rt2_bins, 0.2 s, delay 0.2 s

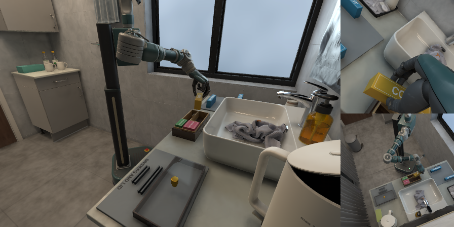R 386 -394 142, -1 0 -100, 85 -53 0, 29, tips 15 22 125, 24 66 126, 6 67 125, -10 38 59, -21 40 54. Base. Camera -28 -1190 426, 26 87 -42, 96 -28 0

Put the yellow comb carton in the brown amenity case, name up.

0 115 119 122 128 127 114 216 128 128 128 128 128 128 128 128 128 128 128 128 128 128 128 128 128 128
